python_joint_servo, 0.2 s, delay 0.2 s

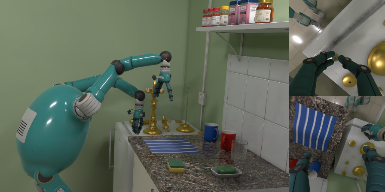R joints 156 6 112 78 56 102 39, 511 -320 308, 0 0 -100, 0 100 0, 126, tips 0 -75 146, 12 74 147, -12 74 147. L joints 132 21 -99 74 -65 73 100, 480 -110 45, -1 0 -100, 91 43 0, 8, tips 0 12 146, 12 -13 146, -12 -14 147. Torso joints 406. Base. Camera -678 -1860 633, 56 81 -17, 83 -56 4
right.servo_j([2.724, 0.109, 1.948, 1.361, 0.983, 1.783, 0.685])
right.gripper.move(0.126)
right.move_thumb(0.000, -0.075, 0.146)
right.move_index(0.012, 0.074, 0.147)
right.move_middle(-0.012, 0.074, 0.147)
left.servo_j([2.308, 0.361, -1.729, 1.298, -1.130, 1.276, 1.749])
left.gripper.move(0.008)
left.move_thumb(0.000, 0.012, 0.146)
left.move_index(0.012, -0.013, 0.146)
left.move_middle(-0.012, -0.014, 0.147)
torso.move(0.406)
base.move(0.000, 0.000, 0.000)

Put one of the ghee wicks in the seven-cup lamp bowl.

right.servo_j([2.723, 0.110, 1.946, 1.358, 0.984, 1.786, 0.686])
left.servo_j([2.313, 0.363, -1.726, 1.297, -1.126, 1.282, 1.747])
left.gripper.move(0.000)
left.move_thumb(0.000, 0.004, 0.143)
left.move_index(0.012, -0.008, 0.144)
left.move_middle(-0.012, -0.006, 0.144)
